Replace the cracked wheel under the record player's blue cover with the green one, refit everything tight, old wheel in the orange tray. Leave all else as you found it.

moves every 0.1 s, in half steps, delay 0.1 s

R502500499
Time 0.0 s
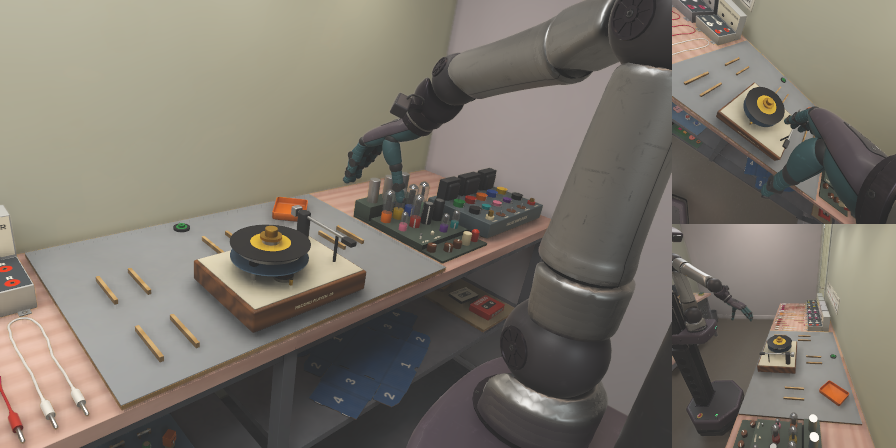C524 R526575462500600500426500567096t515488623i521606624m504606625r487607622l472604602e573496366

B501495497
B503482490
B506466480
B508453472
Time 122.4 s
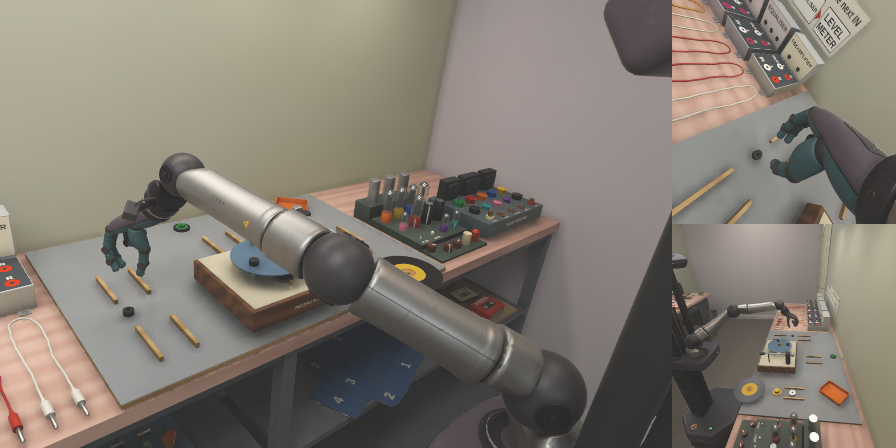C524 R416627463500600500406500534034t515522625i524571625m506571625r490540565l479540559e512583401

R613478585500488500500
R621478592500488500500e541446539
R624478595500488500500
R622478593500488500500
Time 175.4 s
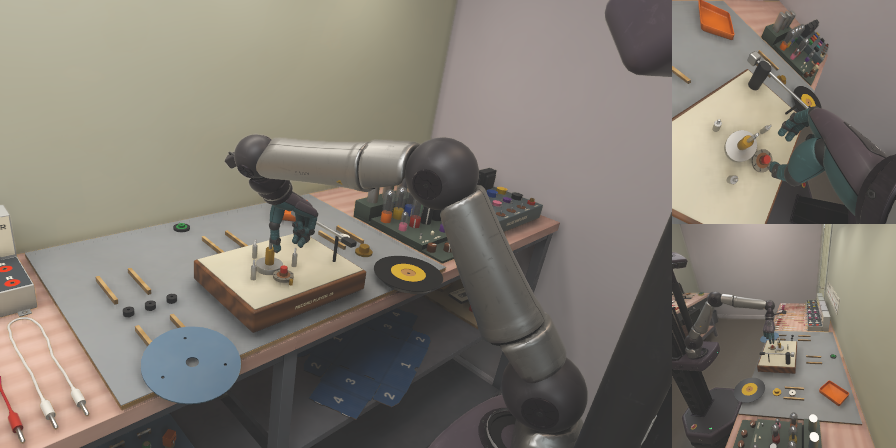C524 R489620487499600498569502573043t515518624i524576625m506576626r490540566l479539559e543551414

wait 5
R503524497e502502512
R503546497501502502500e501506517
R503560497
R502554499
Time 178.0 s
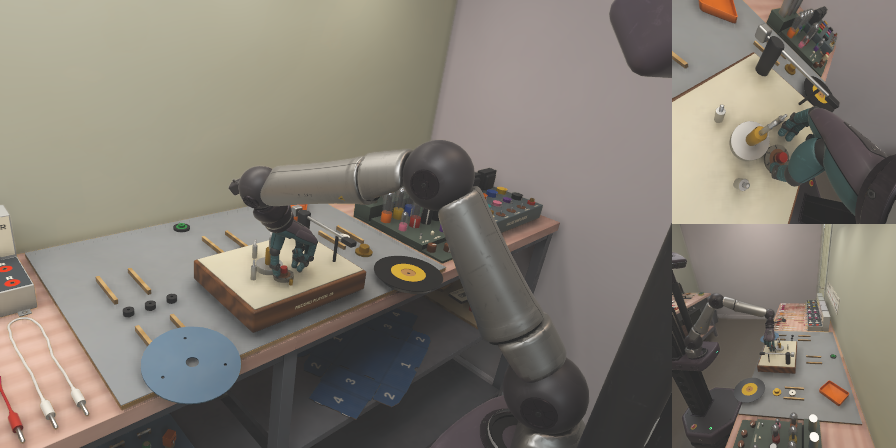C524 R490635487496600498569505572044t515517624i524576625m506576626r490540566l479539559e543553419

R498482494503498495500t501505500i500495500m500494500
R495484491503494495500t500508499
R496486485503490497500i500495500m500494500
R496492485503488497500t499501499i500498500m500499499
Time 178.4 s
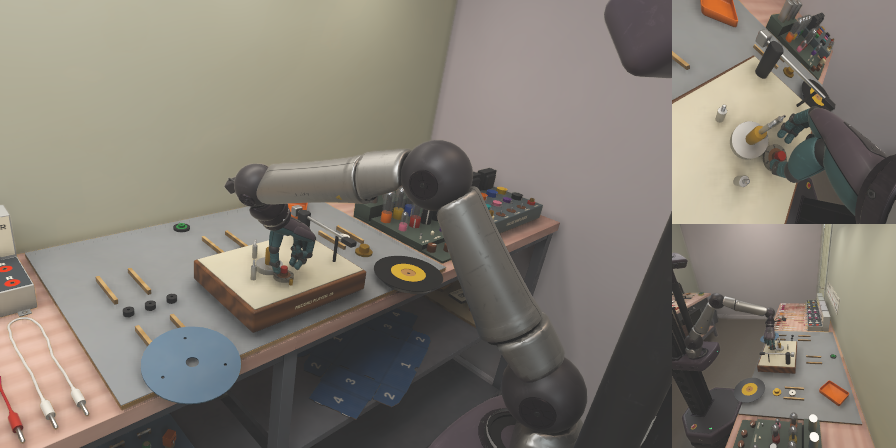C524 R489633487499600499568502573033t516523625i524572625m506571626r490540566l479539559e543553418

R494494487503490497500t500504499i500498500m500497499r500500499
R496496493502492499500t500504500i500496500m500495500r500500501
R499498496500494500500t500510500i500488500m500489500r500500501
Rt500501500i500499500m501500500r500501500
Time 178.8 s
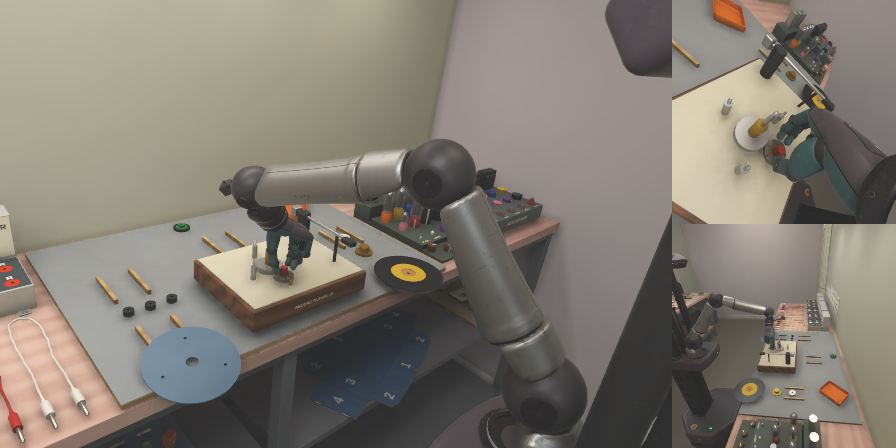C524 R488632485500600500563500577024t516527624i524568625m506566625r490540566l479539559e543552416

Rt500506499i499496499m500498499r500500498l500501499
Rt500503500i500496500m500497500r500500499l500501500
Rt500502500i500496500m500496500
Ri500496500m500496500r500500501l500500501
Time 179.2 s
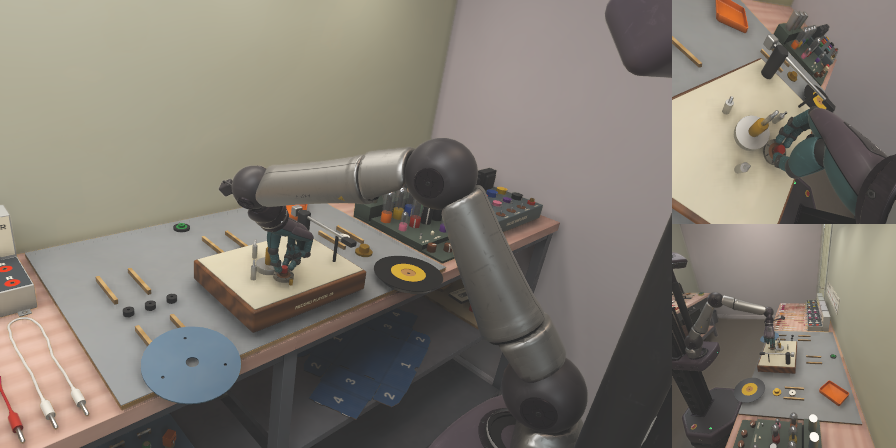C524 R488632485500600500563500578013t516533624i524561625m506561625r490540565l479539559e544551416

Rt500502499i500500499m500500499
Rt500506498i500499499m500499499r500500497l500500498
R503498500t500503499i500501499m500500499l501500497
R503488500t500503500i500500501
R503478500i500500501m500499500r500500497l501500498
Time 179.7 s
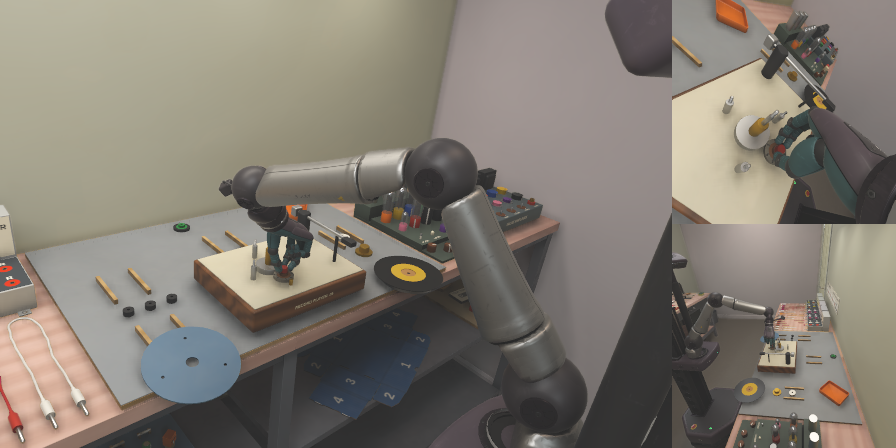C524 R488632485500600500563500578011t516534623i523560624m506561624r490540563l479539557e544551416

R504468499i500499500l500500498
R502468496501498502500t500504499i500498499m500498500r500501497l500500498
R491474476501492502500t500504499i500497499m500497500l500501498e505490481
R485484463500488500500t499497501i500502501m500501501r500500506l500500505
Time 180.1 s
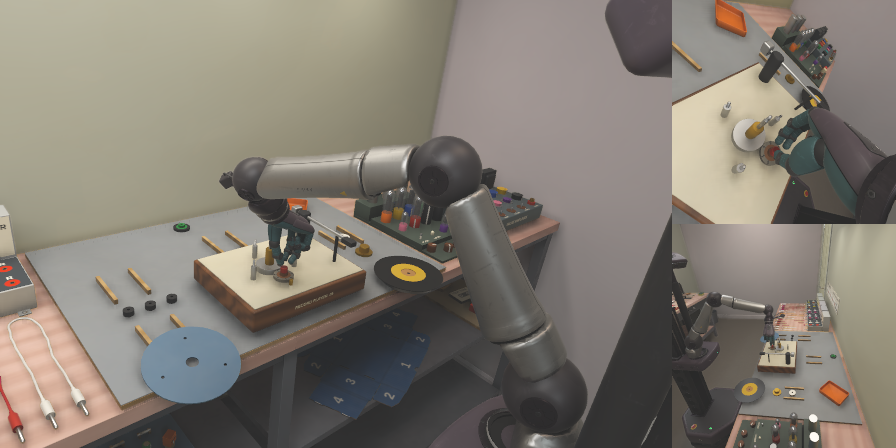C524 R488627484499600500562500578006t516537623i523558624m506559624r490541560l479540555e545550416

R486492467t500501500i500500501m500501500r500499505l500499504
R494496484500494500500t500497501i500502501r500500505l500499504
Rt500503499i500498499m500497499r500500501
Rt500498501i500499500m500501501r500500501
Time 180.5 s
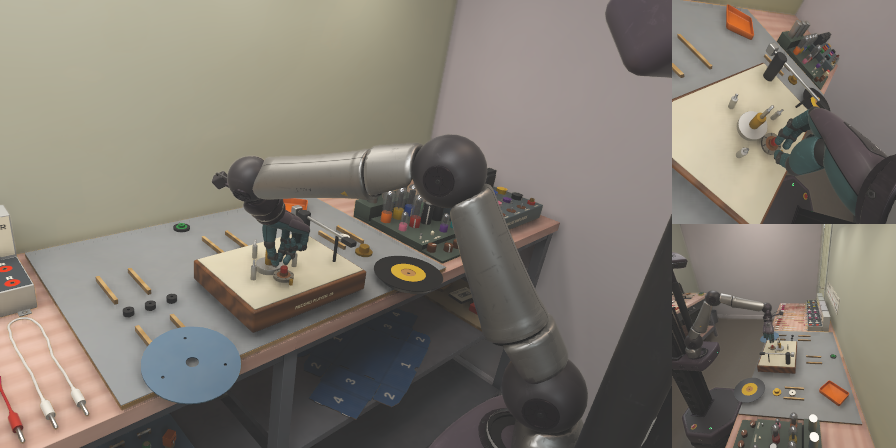C524 R485626480500600500558500581007t515537624i524559625m506559624r490540565l479539559e545549413

Rt500502499i500498499m500500501
R507496505500504500500t500498500i500501500m500503500
R512494514498510501500t500490501i500510501m500509501
R516492523498514501500t500482501i500517501m500515500
R517494527498516501500t500483501i500516500m500514500
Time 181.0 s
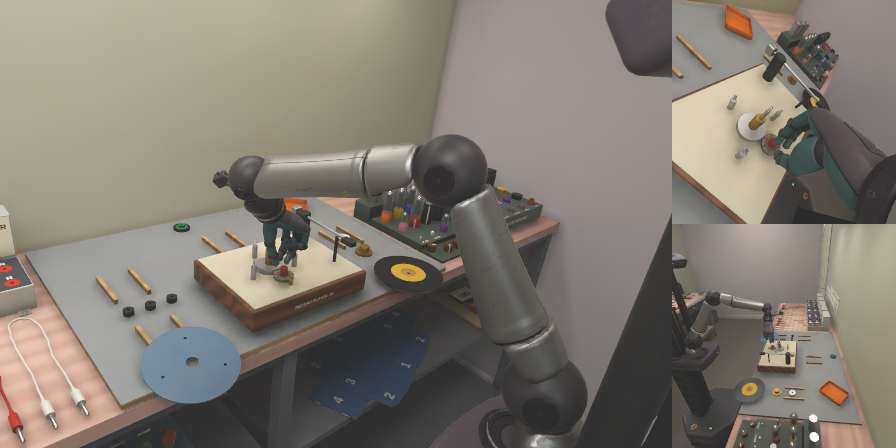C524 R486626480500600500559500580012t515534624i524560625m506562625r490540566l479539559e545549413

R517496527498516501500
R517496527498516501500
R514496520498512501500i500501500
hold
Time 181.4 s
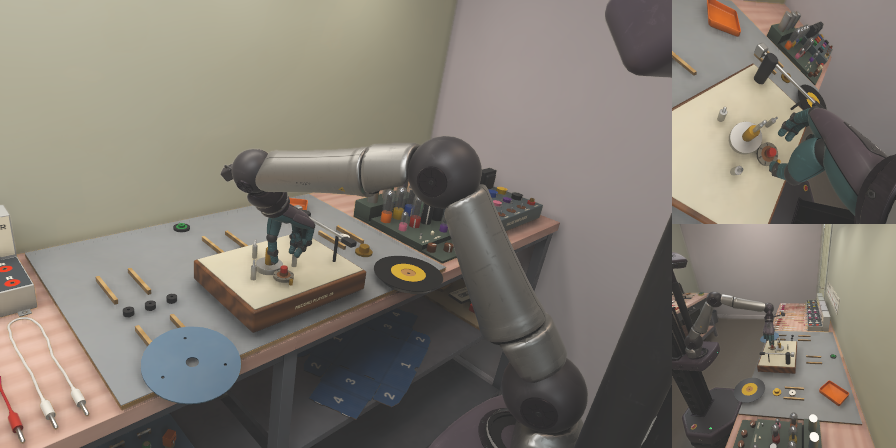C524 R488625485499600499567501575043t515518625i524576625m506576625r490540566l479539559e544551416

hold
hold
R503514500
R503528500
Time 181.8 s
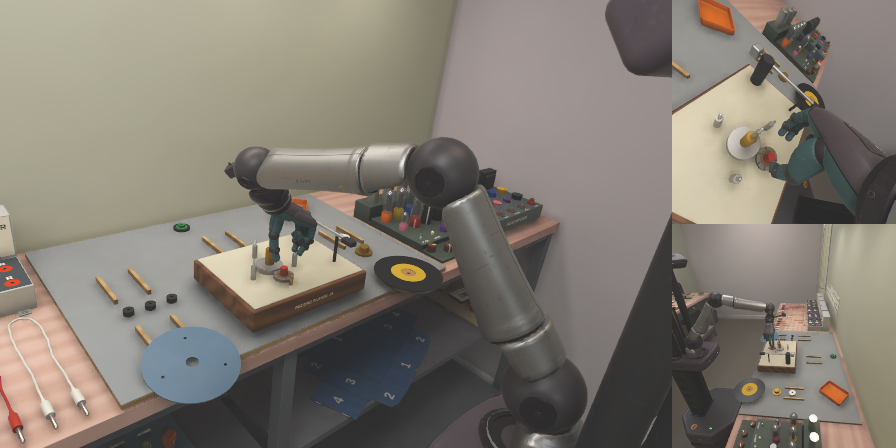C524 R489625486499600499569502573044t515517625i524576625m506576625r490540566l479539559e544551416

R503540500
R503538500
R504532502
R507524505
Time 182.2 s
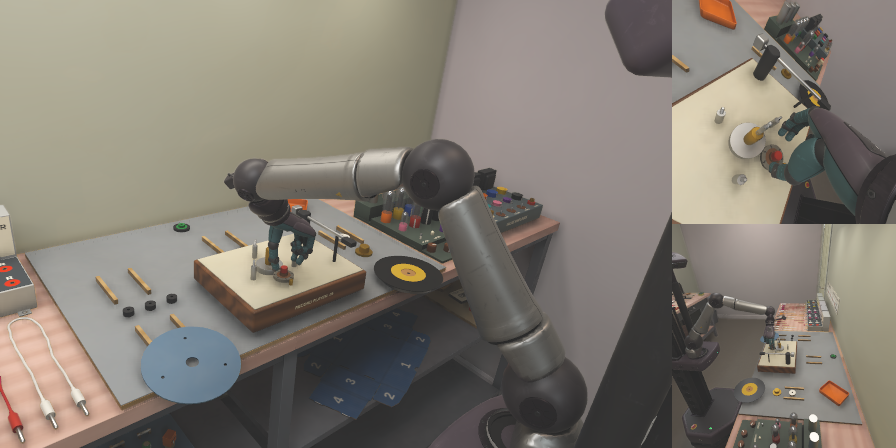C524 R489631487499600499569502573044t515517625i524576625m506576625r490540566l479539559e543552417

R507520505
R507518502
R506518501
R503518500
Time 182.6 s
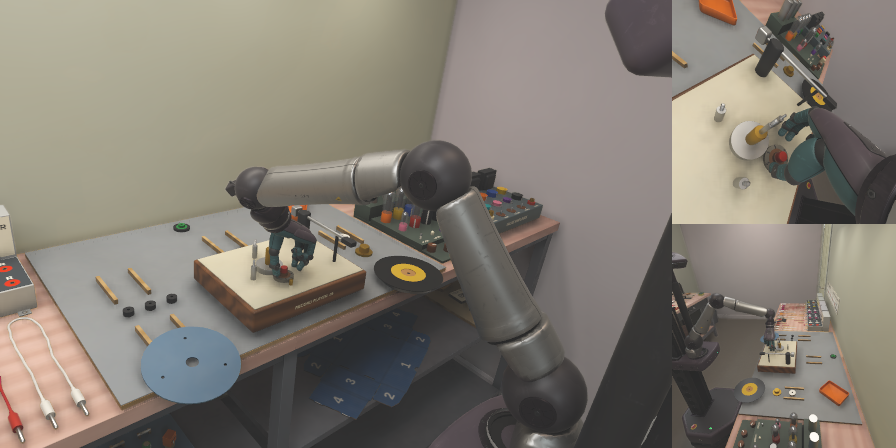C524 R490635487498600499569502573044t515517625i524576625m506576625r490540566l479539559e542553418

R503526500
R503530500t500501500
R504530499
hold
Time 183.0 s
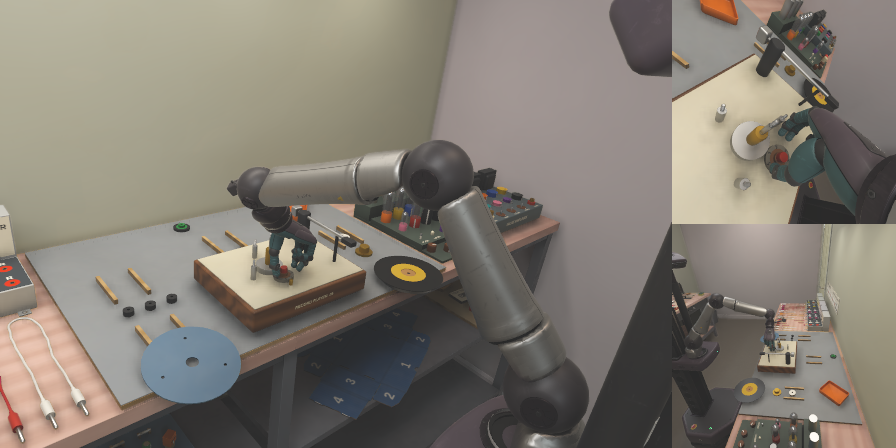C524 R489635488496600498569504573044t514517624i524576625m506576625r490540566l479539559e543553419

hold
R503514497
R503498497e489504491
R502488496t501502501
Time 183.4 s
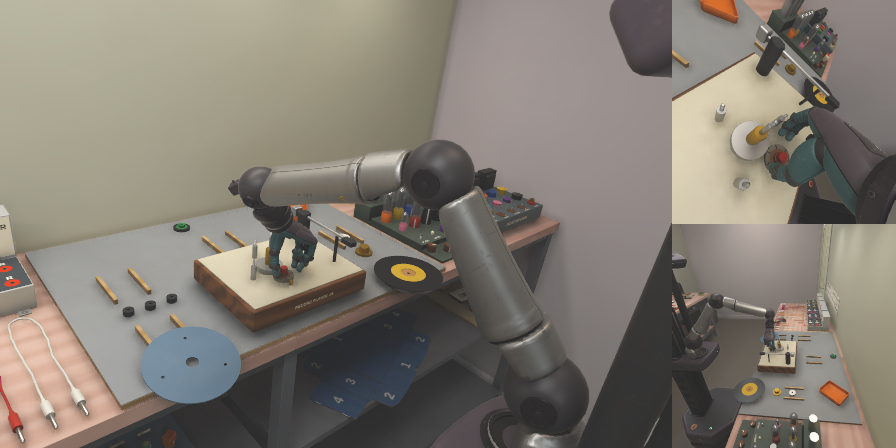C524 R490635487496600498569504573044t515517624i524576625m506576625r490540566l479539559e543553419

R501482494t501505500i500495500m500495500
R498482491503496497500t500505500
R495484488503490497500t500505500i500495500m500495500
R494490487503488497500t500504500i500495500m500496500
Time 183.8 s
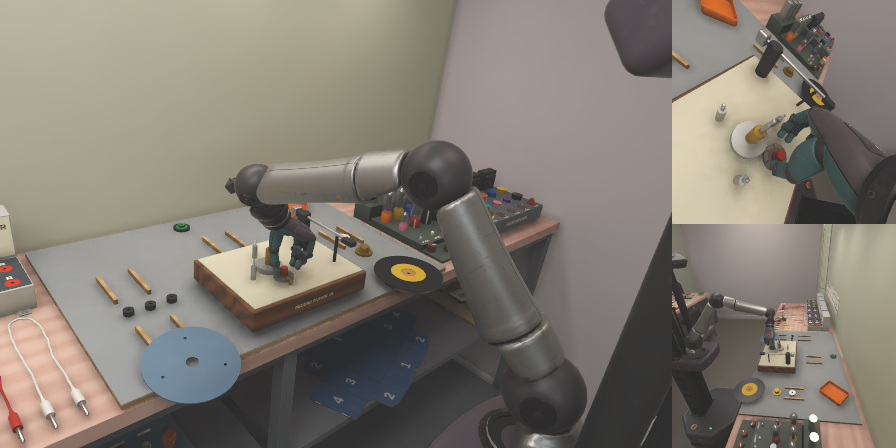C524 R489633487498600499568502573035t515522624i524572625m506572625r490540566l479539559e543553417

R494494487503490497500t500509500i500490500m500491500
R498496491502492499500t500511500i500488500m500489500
R499498496502494499500t500502500i500499500m500499500
R502500499500496500500t500507498i499497499m500497499r500500498l500500499
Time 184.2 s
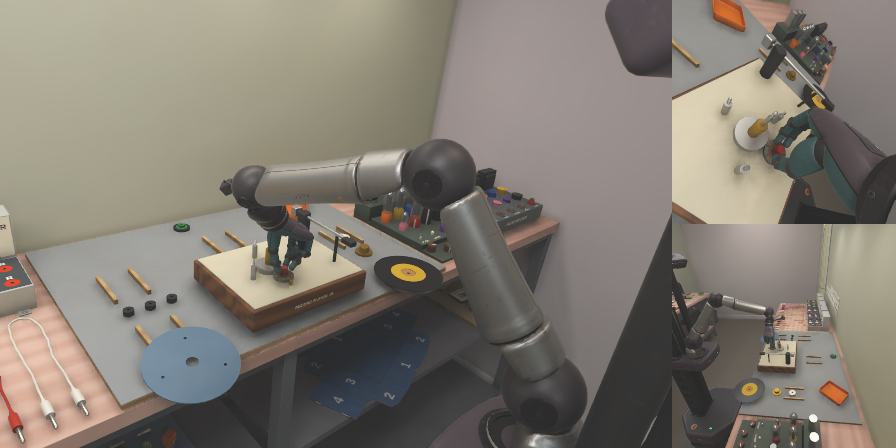C524 R488632485500600500563500577015t515531625i524561625m506562625r490540566l479539559e543552416

Rt500501500i500499500m500499500r499500500l501500500
Rt500505499i500495499m500496499r499500500
Rt501507498i500495499m500496499r500501498l500501498
Rt501510497i499495498m500495498r500500497l501500497
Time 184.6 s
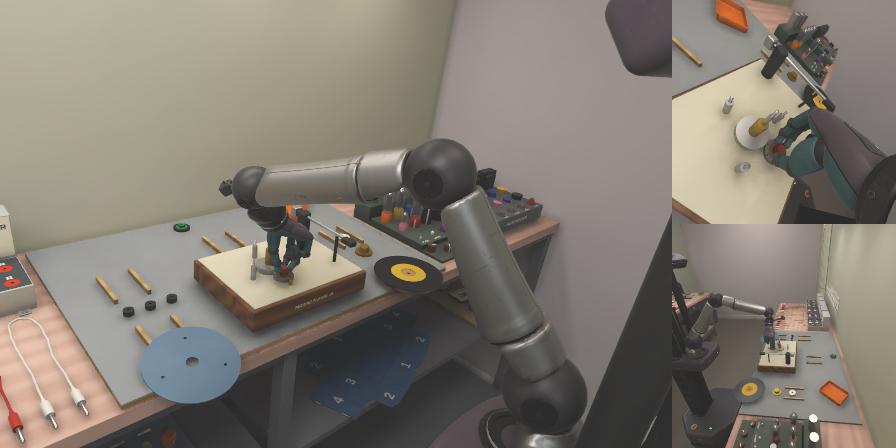C524 R488632485500600500562500578011t515533624i524559625m506560625r490540565l479539559e543551415

Ri499496499r500500497l501500497
Rr500500497l501501498
R504496499r500500497l500500498
R504488499l500500498
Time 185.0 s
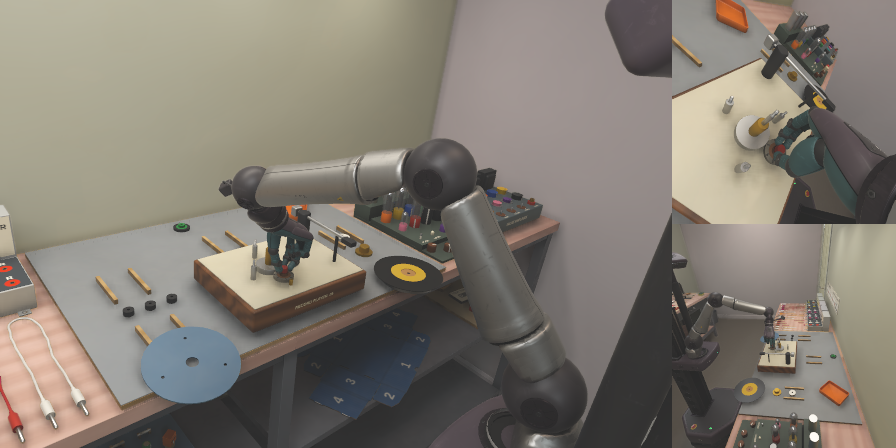C524 R488632485500600500562500578009t516535624i523558625m506559624r490540561l479540556e543551415

R504478499r500501497l500500498
R503468500
R502466496500498500500t500505498r500501498l500501498
R488474476500492500500t500501500i500499500r500501498
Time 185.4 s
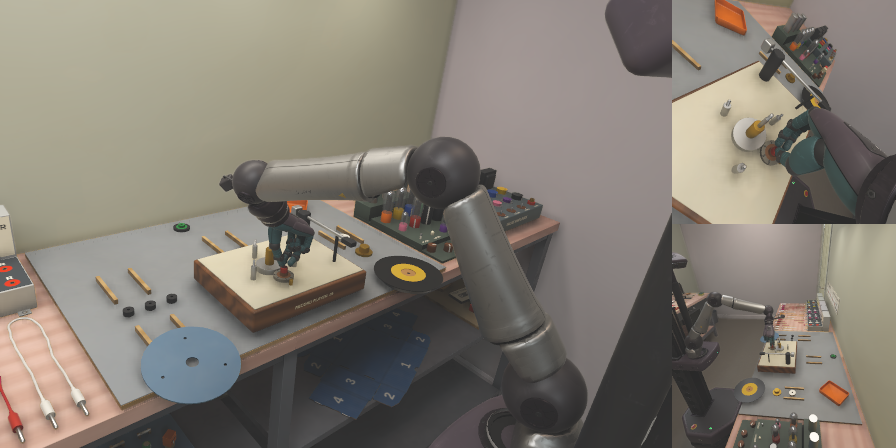C524 R488629484500600500563500578000t516542621i523555624m506556623r490541558l479540553e544551415

R477484451500484500500t500502500i500499500m500499500
R474494444500482500500t499494502i501504501m500503502r500499508l500499507
R484498462500486500500t499493503r500498509
Ri501503501
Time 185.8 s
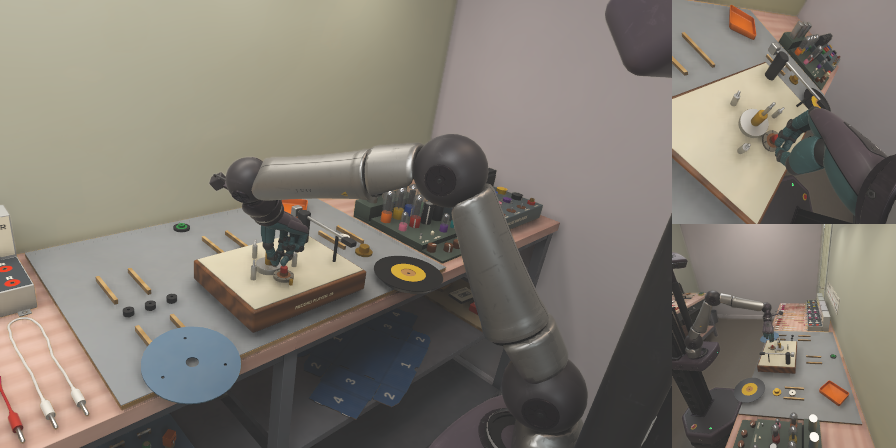C524 R484626477500600500556500583002t516539623i523556624m506557624r490540562l478539556e546549413

hold
hold
R508494509500506500500t500491500i500509500m500508500
R513490518500510500500t500482500i500518500m500517500
R517490527498514501500
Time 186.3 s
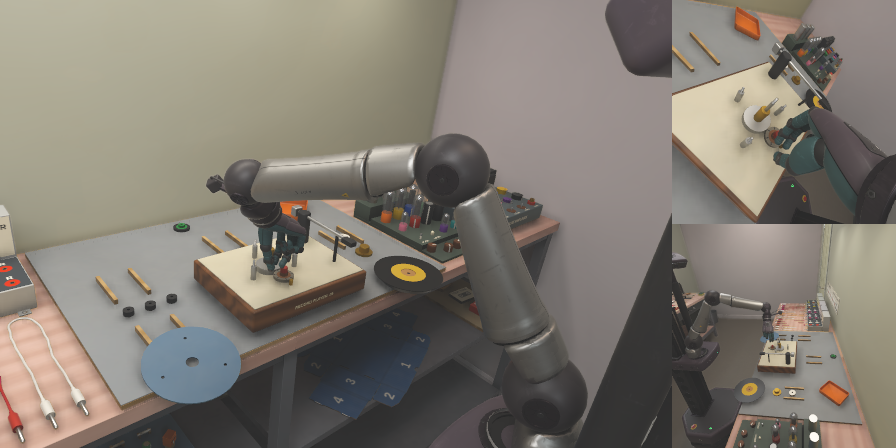C524 R484626477500600500555500584012t515533625i524560625m506561625r490540566l478539559e546549412

R519494529498514501500
R520496530500516503500
R520498530500516503500t500499500
R520498530498516501500
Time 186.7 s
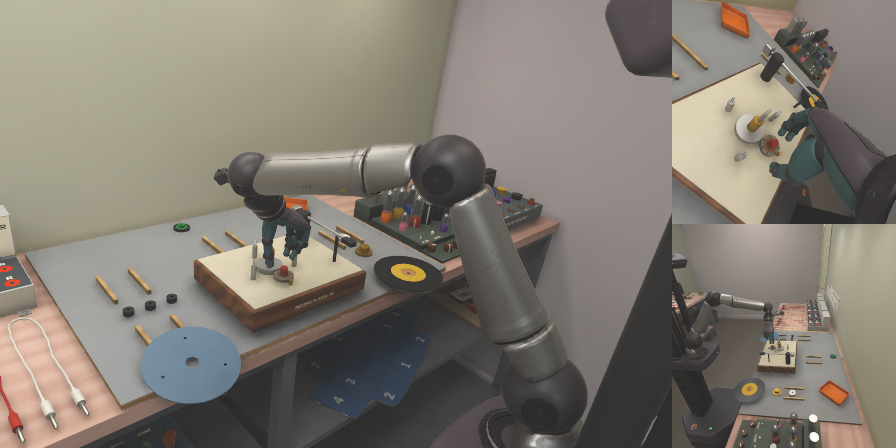C524 R486625481500600499562501579043t515518625i524576625m506576625r490540566l478539559e545550414

R517496527498514501500
R514498520500510500500
R509498511
hold
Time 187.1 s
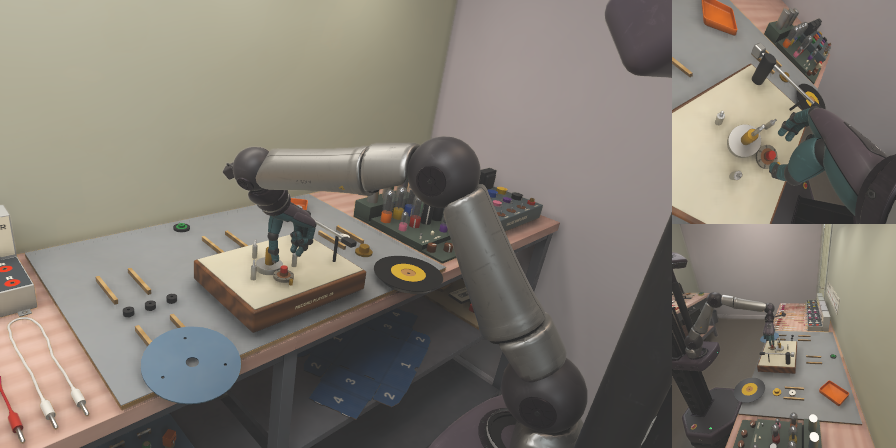C524 R489625486499600499568502573044t515517625i524576625m506576625r490540566l478539559e545551417

hold
hold
R503514500
R503528500
R502538499
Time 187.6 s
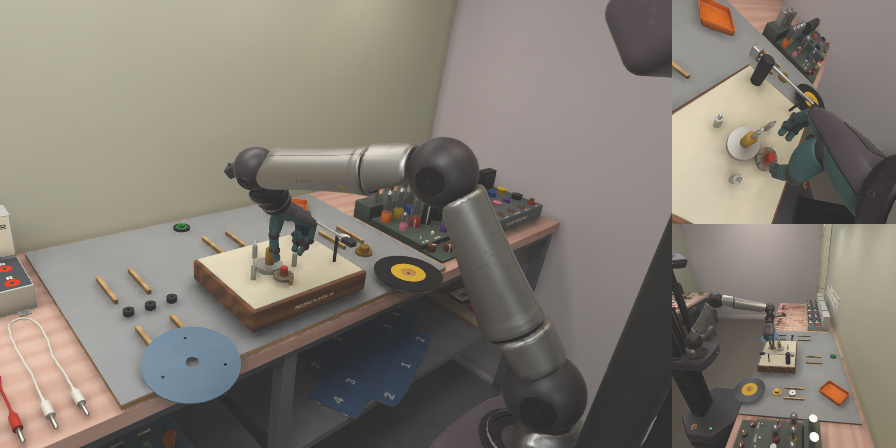C524 R489625487499600499569501573044t515517625i524576625m506576625r490540566l478539559e544551417

R503538500
R504532502
R508526504
R507520505
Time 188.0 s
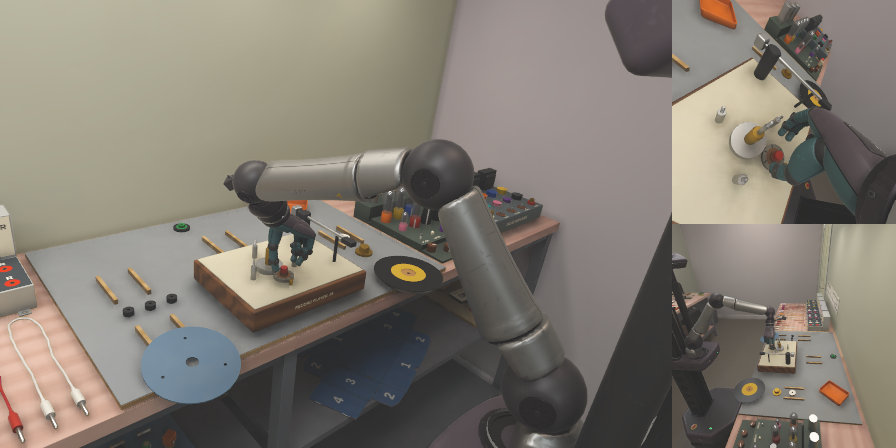C524 R489632487499600499569501573044t515517625i524576625m506576625r490540566l478539559e543553418

R505518503
R504518502
R504518499
R504526499t501501500
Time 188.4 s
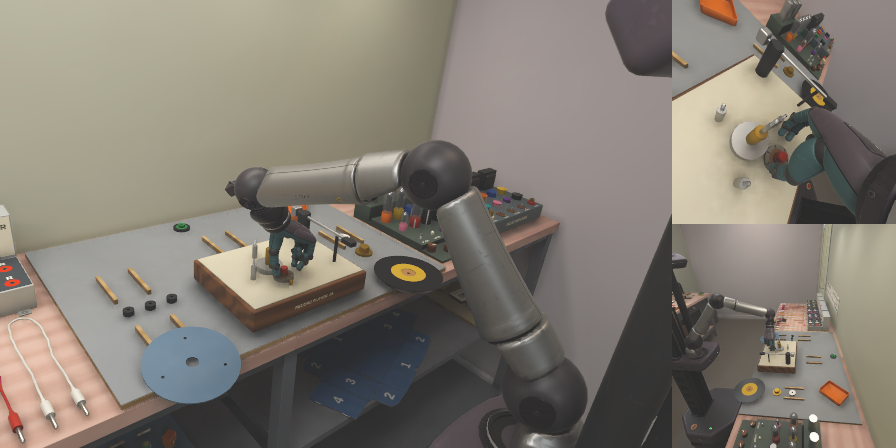C524 R490635487499600499569502573044t514517624i524576625m506576625r490540566l478539559e543553419

R504530499
R503530500
hold
Rt502503500
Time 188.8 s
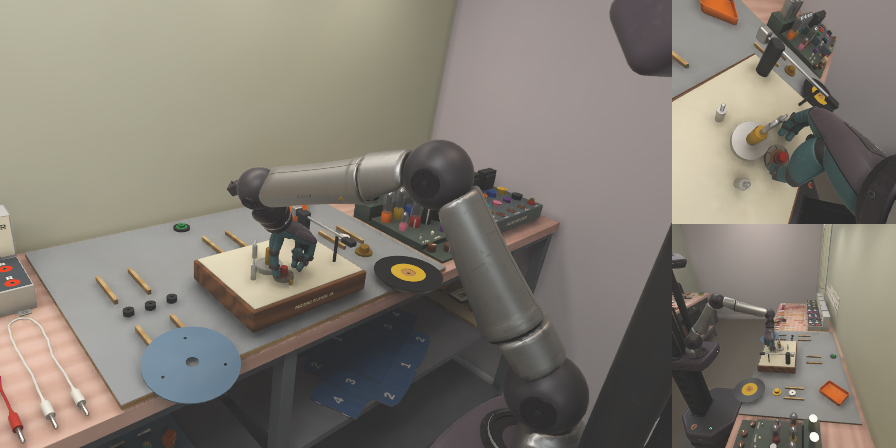C524 R490635488497600498569503573045t513516624i524576625m506576625r490540566l478539559e543553419

R503528497t503503500
Rt504504501
R503524497e484508493
R503512497
R503498497t504505501
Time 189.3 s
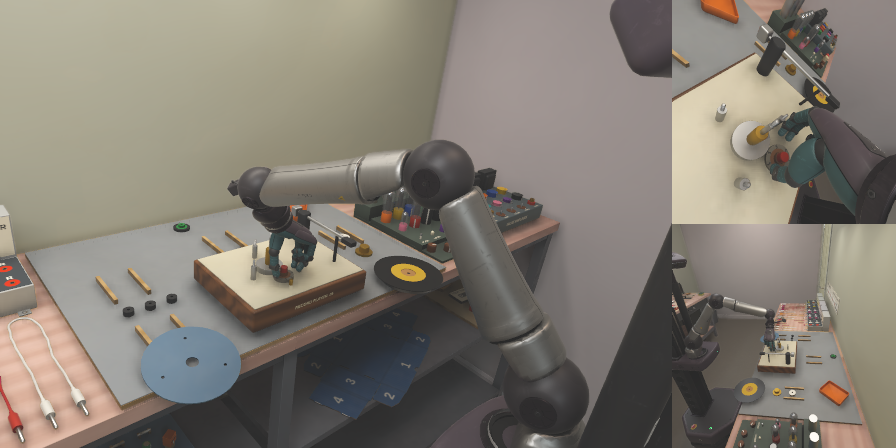C524 R490635487496600498569504573045t513516624i524576625m506576625r490540566l478539559e543553420

R502488496t504504501
R502482496t502507500i500496500m500496500
R499482493503496497500t500506499
R495486488503492497500t498505499i500496500m500496500
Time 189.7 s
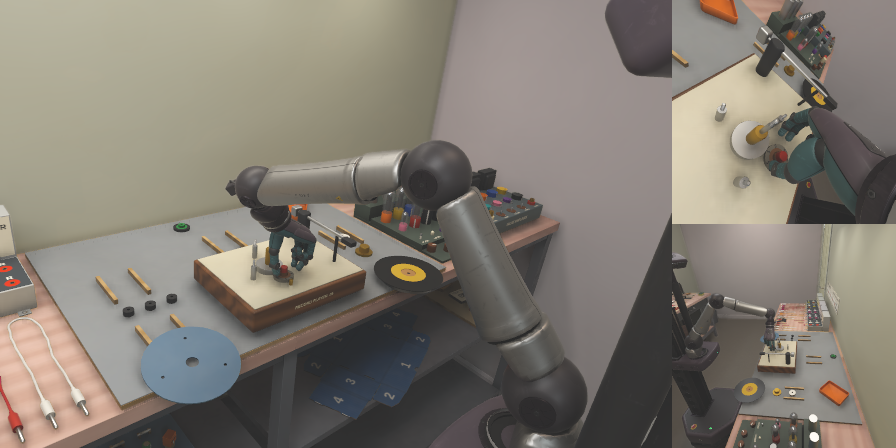C524 R489634487498600498569502573040t517520625i524575625m506575625r490540566l478539559e543553418

R494490487503490497500i500496500m500496500
R494494487503490497500t499498500i500490500m500490500
R497496490502492499500i500489500m500489500
R501498494500492500500t500500501i500497500m500498500
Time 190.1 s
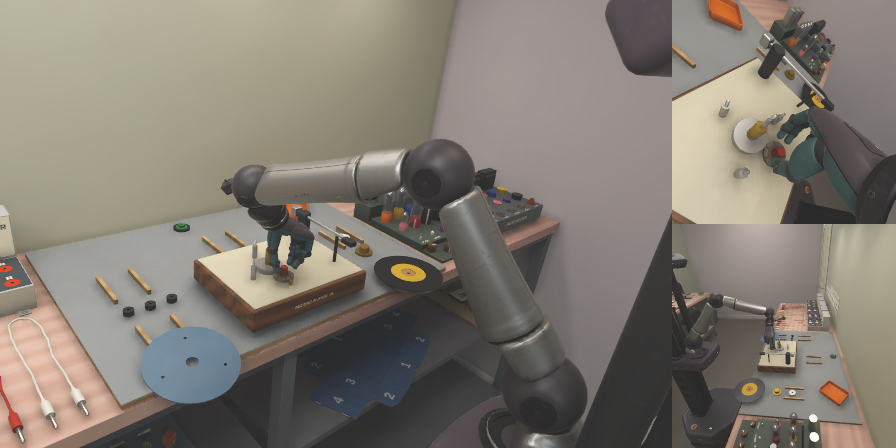C524 R488632485500600500565500576029t515524624i524568625m506568625r490540566l478539559e543552417

Rt501508499m500501499r500501499l501500499
Rt500504500i500496500m500496500r500501500l501500500
R503500500t500510500i500496500m500496500
Rt500503501i500495500m500496501r500500501
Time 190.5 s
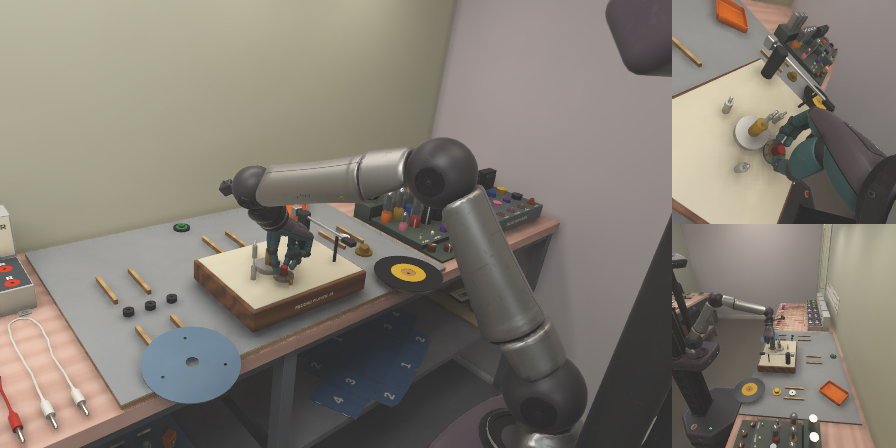C524 R488632485500600500562500578020t515528624i524563625m506563625r490540565l479540559e544551416

Rt500504500
Rm500499500
Rt500507498i499497499m500497498r500500499
R503498500t501509498i499496499m500496498r500500497l500500497
